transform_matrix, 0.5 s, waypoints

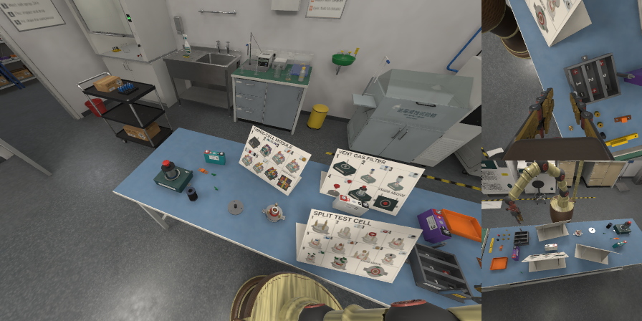R 254 -599 206, 0 1 -100, 91 -41 -1, 36. Base. Camera 50 202 919, 65 15 -75, 22 -97 0
matrix: 0.405 0.914 -0.005 0.254 0.914 -0.405 0.010 -0.599 0.007 -0.008 -1.000 0.206; gripper: 0.036
base: 0.000 0.000 0.000

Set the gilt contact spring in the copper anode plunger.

matrix: 0.262 0.965 -0.005 0.220 0.965 -0.262 -0.005 -0.713 -0.006 -0.003 -1.000 0.149
